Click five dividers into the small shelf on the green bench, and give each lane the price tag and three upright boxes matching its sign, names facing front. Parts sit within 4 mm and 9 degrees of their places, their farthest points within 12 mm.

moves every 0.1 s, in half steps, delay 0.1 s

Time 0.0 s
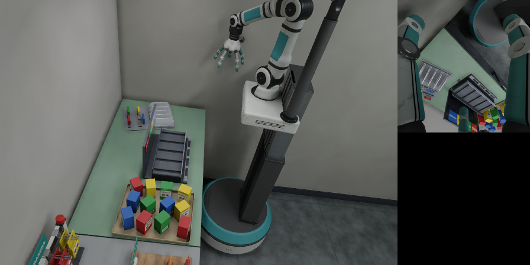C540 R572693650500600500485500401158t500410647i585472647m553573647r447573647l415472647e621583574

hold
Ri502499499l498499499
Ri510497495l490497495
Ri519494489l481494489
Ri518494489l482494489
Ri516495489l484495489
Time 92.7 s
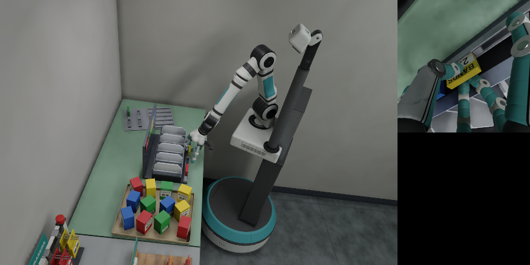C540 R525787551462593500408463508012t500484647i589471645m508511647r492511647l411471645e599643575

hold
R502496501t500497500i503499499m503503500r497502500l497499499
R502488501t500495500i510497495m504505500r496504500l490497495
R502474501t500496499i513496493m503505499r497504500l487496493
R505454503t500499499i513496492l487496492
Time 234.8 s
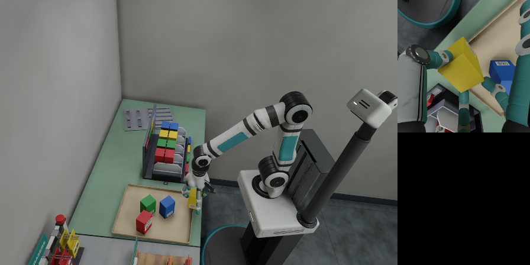C540 R531766457500600500401500511060t500461646i602467638m522531646r478531647l397466638e609638464

R503490503500422500500
R505494503500422500500
R505496505500422500500
R505498505500422500500
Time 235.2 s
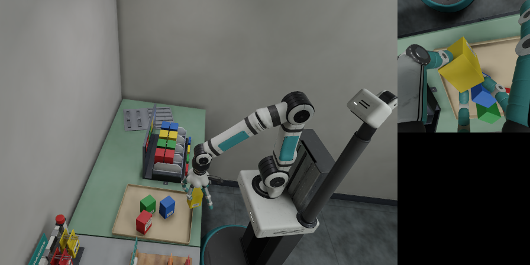C540 R531764457500600500411500455060t500461646i602467638m522531646r478531647l397466638e610638464

R507500504500422500500
R507502504500422500500
R506502507500422500500
R504504507500422500500
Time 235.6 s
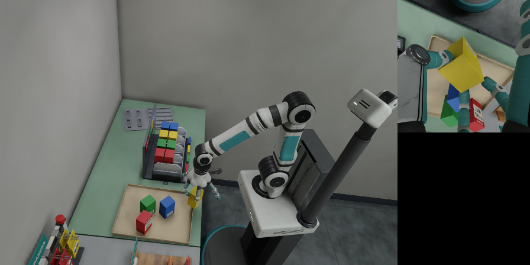C540 R533765457500600500450500414060t500461646i602467638m522531646r478531647l397466638e611638464

R504504507500422500500
R504504507500422500500
R504504507500420500500
R504504507500420500500
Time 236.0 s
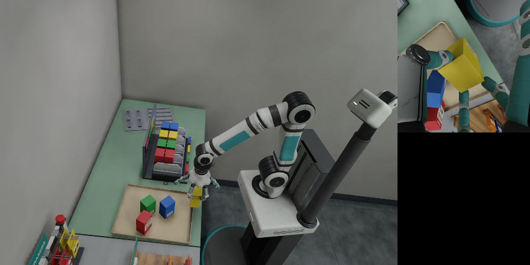C540 R533766459500600500505500400060t500461646i602467638m522531646r478531647l397466638e611638464

R502506508500422500500
R500506508500424500500
R498506507500428500500
R499506504500442500500
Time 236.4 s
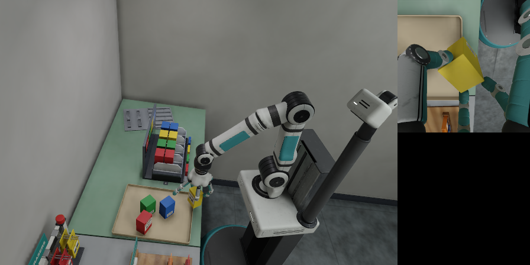C540 R534767460500600500559500419060t500461646i602467638m522531646r478531647l397466638e610638464

R501506504500460500500
R501502504500480500500
R501500502m499496499
hold
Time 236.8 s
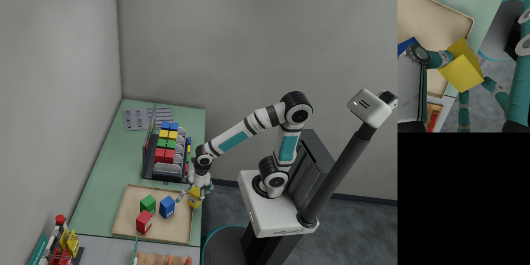C540 R533768460500600500581500441060t500461646i602467638m522531646r478531647l397466638e609638464

R501498502498500501500
R501498502
hold
R501500502500502500500
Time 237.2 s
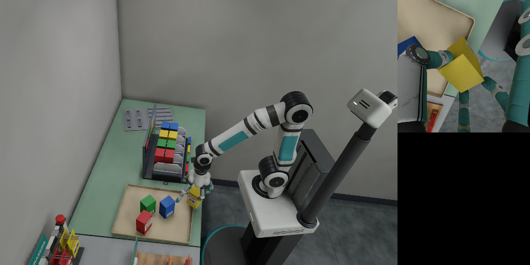C540 R533768460500600500581500442060t500461647i602467638m522530646r478531647l397466638e609638464

R501498502500516500500
R501498502500534500500
R502496501500554500500
R502496501502568499500
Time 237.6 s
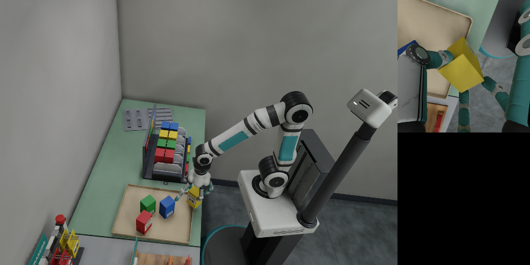C540 R533768460500600500574500432060t500461647i602467638m522530646r478531647l397466638e609638464

R500498500502576499500
R498498501500578500500
R500498500500578500500
R500498500500578500500
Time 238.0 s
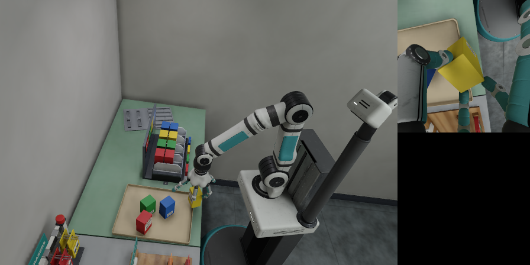C540 R533768460500600500529500404060t500461647i602467638m522530646r478531647l397466638e609638464

R500500500500578500500
R501500502500578500500
R501498502500578500500
R500498500500578500500
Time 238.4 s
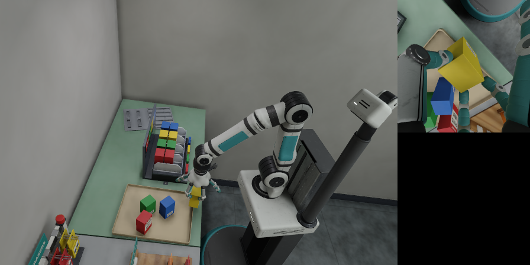C540 R533768460501600500472500404060t500461647i602467638m522530646r478531647l397466638e609638464

R500498500500578500500
R500500500500578500500
R501500502500578500500m498498500r502496499
R501500502500578500500
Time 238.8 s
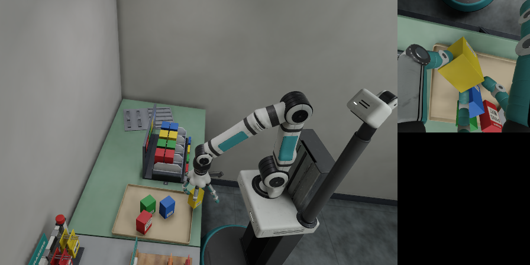C540 R533768460501600500424501435060t500461647i602467638m522530646r478531647l397466638e609638464

R500500500500578500500
R500500500500578500500
R500498500500578500500
R502498501500578500500
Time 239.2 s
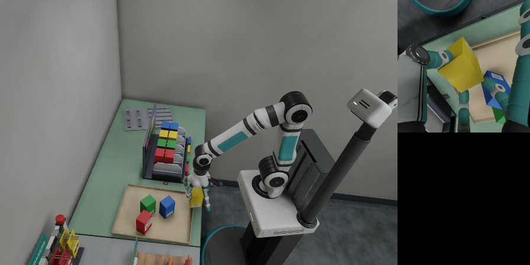C540 R533768460501600500401501487060t500461647i602467638m522531647r478531647l397466638e608638464

R502500501501576502500
R501500502501572502500
R500500500500558500500
R500500500498540501500
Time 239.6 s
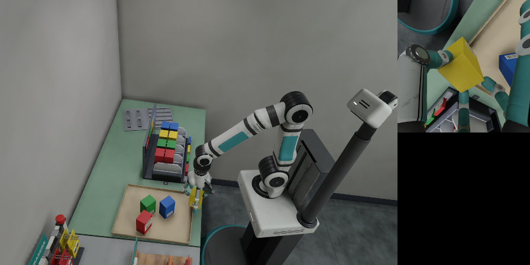C540 R533768460500600500409500541060t500461647i602467638m522531647r478531647l397466638e609638464

R501500502498522501500
hold
Rt500503499m499496499r502497499
hold
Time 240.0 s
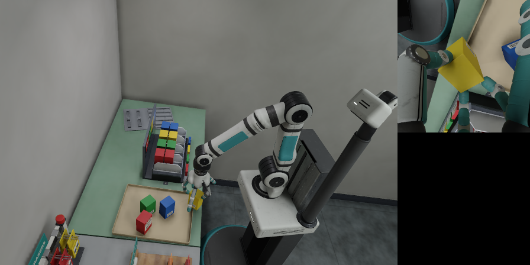C540 R533768459500600499419500558060t500461647i602467638m522531647r478531647l397466638e609638464

R501498502500496500500
R501494502500482500500
R500490500500466500500
R500486500500448500500
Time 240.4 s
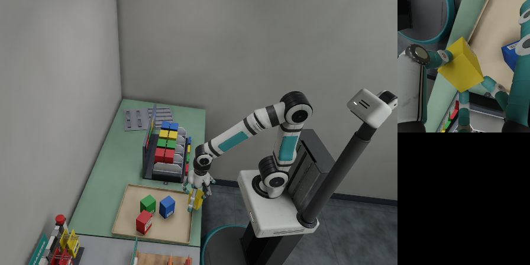C540 R533768460500600499416500554060t500461647i602467638m522530647r479530647l397466638e609638464

R500486500500432500500
R500486500501424502500
R502486499501422502500
R502486499500422500500
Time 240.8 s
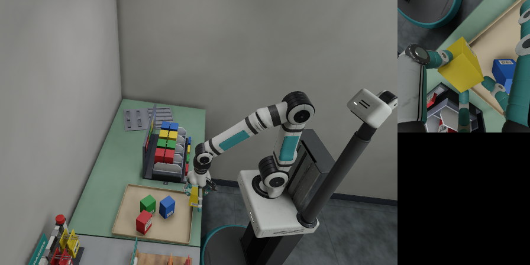C540 R532765459500600500401500511060t500461647i602467638m522530647r479531647l397466638e611638464

R502488499500422500500
R501488502500422500500
R503490503500422500500
R505494505500422500500
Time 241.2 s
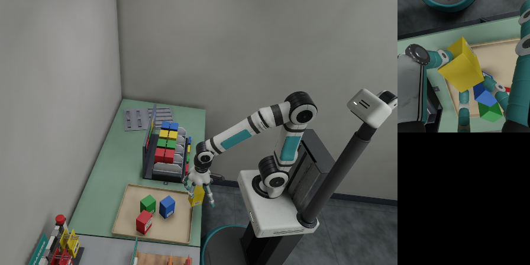C540 R533763459500600500411499455060t500461647i602467638m522530647r479530647l397466638e613638464

R508498506500422500500
R507502509501422502500
R507506509501422502500
R507506509502422499500
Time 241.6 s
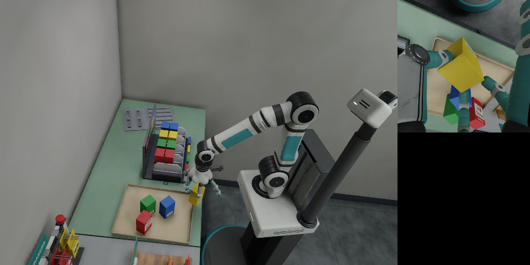C540 R534762460499600499450499413060t500461647i602467638m522530647r479530647l397466638e615638464

R506506507502422499500
R504508507500422500500
R505508509500422500500
R503508510500422500500
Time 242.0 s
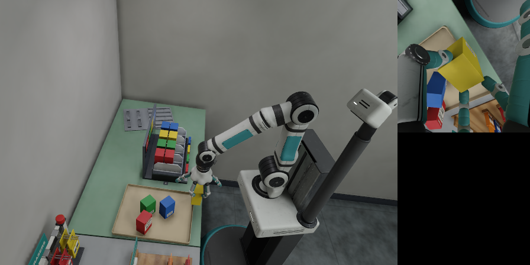C540 R535764461500600500505500400060t500461647i602467638m522530647r479531647l397466638e614638464

R502508508500422500500
R500510506500422500500
R500512506500428500500t500504499m498498499r501496499
R499510504500442500500
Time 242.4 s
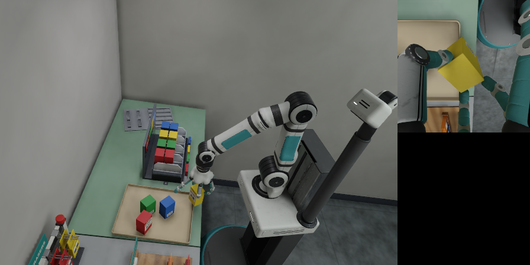C540 R535766462500600500559500419060t500461647i602467638m522530647r479531647l397466638e613638464

R499508502500460500500
R501504502500478500500
hold
hold
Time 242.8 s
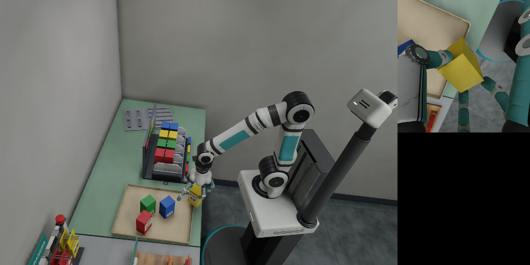C540 R535768463500600500581500442060t500461647i602467638m522530646r478530647l397466638e611638464

hold
R500484500500508500500
R500470500500518500500
R500470500501536502500
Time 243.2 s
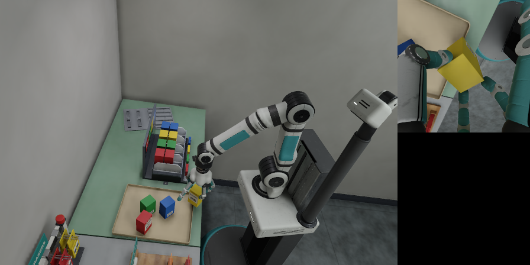C540 R535767463500600500580500440060t500461647i602467638m522530646r478530647l397466638e612638464

R500480500500554500500
R498484501500570500500
R498484501500578500500
R499486498500580500500
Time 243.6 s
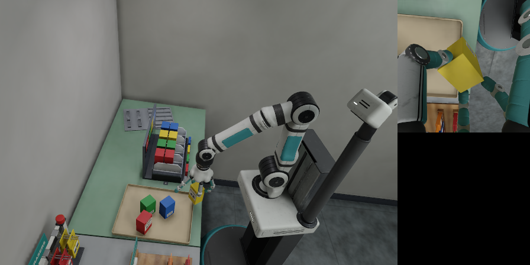C540 R535762462500600500553500415060t500461647i602467638m522530646r478530647l397466638e615638464

R499488498500582500500
R499490496500582500500
R500494494500582500500
R501500496500582500500
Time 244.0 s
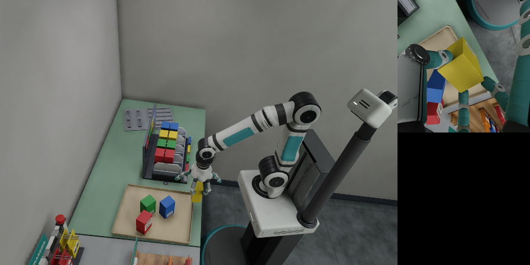C540 R534760462500600500496500400060t500461647i602467638m522530646r478530647l397466638e617638465

R499506498500582500500
R500510500500582500500
R500510500500582500500
R501510502500582500500
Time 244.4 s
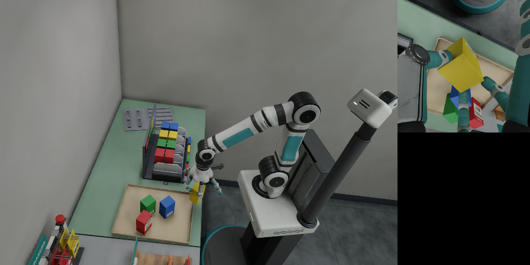C540 R534761461500600501440501420060t500461647i602467638m522530646r478530647l397466638e616638465

R501510502500582500500
R501512504500582500500
R499512504500582500500
R499512504501582502500
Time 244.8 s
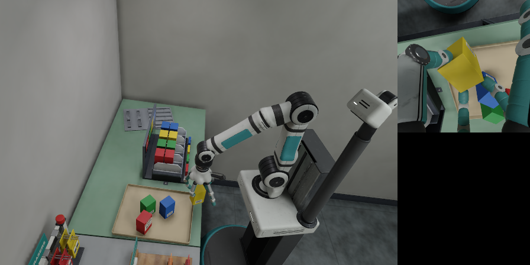C540 R534763461501600501405501468060t500461647i602467638m522530646r478530647l397466638e614638464

R499510504501582502500
R501512504498580501500
R501512504498576501500
R501512502500562500500
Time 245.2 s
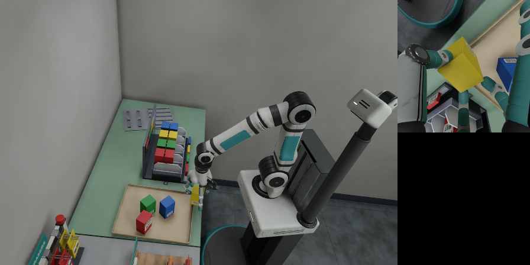C540 R534766461500600500404500527060t500461647i602467638m522530646r478530647l397466638e611638464

R499508502500544500500
R499504502500524500500
R501500502
Rm500497499r502498499
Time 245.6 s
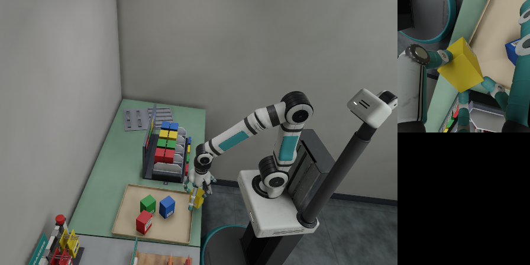C540 R534768462501600500419500558060t500461647i602467638m522530646r478530647l397466638e609638464

hold
R501498502500496500500
R501496502500482500500
R501492502500466500500
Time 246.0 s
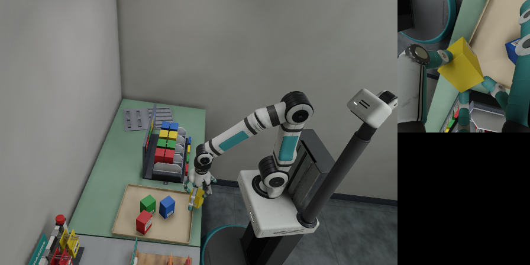C540 R534768461501600500418500558060t500461647i602467638m523530646r479530646l397466638e609638464

R500488500500446500500
R500486500498432501500
R502486501498424501500
R502488501500422500500
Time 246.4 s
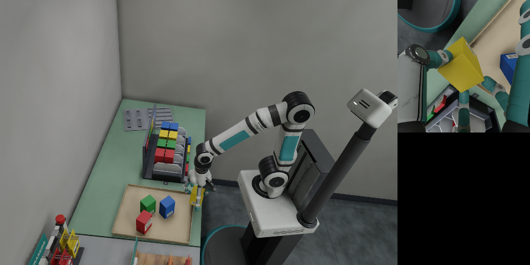C540 R534766461500600500403500525060t500461647i602467638m523530646r479530646l397466638e611638464

R502488501500422500500
R501488502500422500500
R504490505500422500500m498497499r500496499
R504492507500422500500
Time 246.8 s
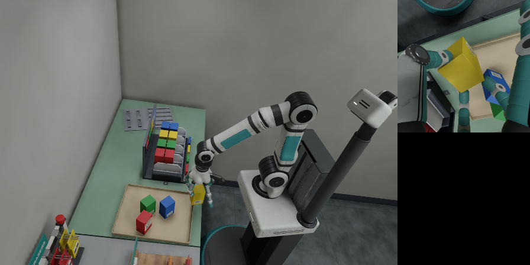C540 R534764461500600500405500468060t500461647i602467638m523530646r479530646l397466638e613638464

R506496507499422498500
R506500507499422498500
R505504509500422500500
R505506509498422501500
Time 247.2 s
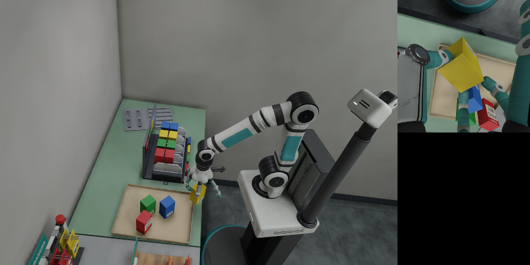C540 R535763462501600500438501422060t500461647i602467638m522530646r478530646l397466638e615638464

R504506507498422501500
R504506507500422500500
R505506509500420500500
R505506509500420500500
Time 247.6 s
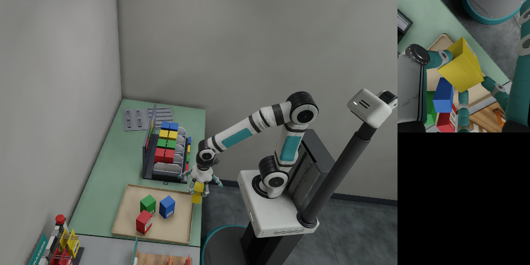C540 R536764464501600500491500400060t500461647i602467638m522530646r478530646l397466638e614638464

R505506509500422500500r502498499
R504506507500422500500
R504508507500424500500
R502508508501428502500
